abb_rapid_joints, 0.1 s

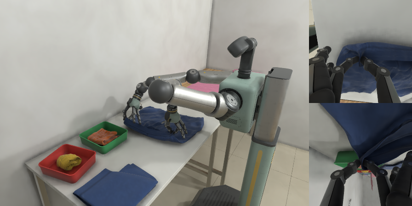R joints 94 -18 -120 29 -27 44 -7, 695 254 85, 8 67 -74, -100 5 -6, 0, tips 0 -8 146, 23 104 128, 0 8 148, -23 90 139. L joints 129 55 -123 142 -66 13 5, 362 208 78, 2 -13 -99, 98 18 0, 0, tips 0 8 146, 23 -78 145, 0 -9 148, -23 -78 145. Torso joints 617. Base. Camera -180 1178 764, 52 -75 -41, -82 -57 0
T_ROB_R: MoveAbsJ [94.4,-18.1,-120.4,28.8,-26.8,43.9,-7.3], vmax, fine, tool0;
T_ROB_R: g_MoveTo 0.0;
T_ROB_R: Set_thumb [0.0,-8.2,145.8];
T_ROB_R: Set_index [23.0,103.8,128.1];
T_ROB_R: Set_middle [0.0,7.7,148.1];
T_ROB_R: Set_ring [-23.0,90.0,139.2];
T_ROB_L: MoveAbsJ [128.8,55.0,-122.7,142.3,-65.8,12.5,5.1], vmax, fine, tool0;
T_ROB_L: g_MoveTo 0.0;
T_ROB_L: Set_thumb [0.0,7.8,146.1];
T_ROB_L: Set_index [23.0,-77.7,144.7];
T_ROB_L: Set_middle [0.0,-9.4,147.8];
T_ROB_L: Set_ring [-23.0,-78.0,145.3];
Set_torso [617.2];
Set_base [0.0,0.0,0.0];

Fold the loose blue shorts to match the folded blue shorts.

T_ROB_R: MoveAbsJ [95.2,-17.9,-120.5,28.9,-26.7,45.0,-7.9], vmax, fine, tool0;
T_ROB_R: Set_thumb [0.0,18.5,130.0];
T_ROB_R: Set_index [23.0,103.8,128.3];
T_ROB_R: Set_middle [0.0,-33.3,120.2];
T_ROB_R: Set_ring [-23.0,95.0,135.3];
T_ROB_L: MoveAbsJ [130.2,55.8,-122.0,142.7,-66.8,14.4,4.2], vmax, fine, tool0;
T_ROB_L: Set_thumb [0.0,-19.6,129.4];
T_ROB_L: Set_middle [0.0,30.1,121.1];
T_ROB_L: Set_ring [-23.0,-77.9,145.4];
Set_base [0.0,0.1,0.0];
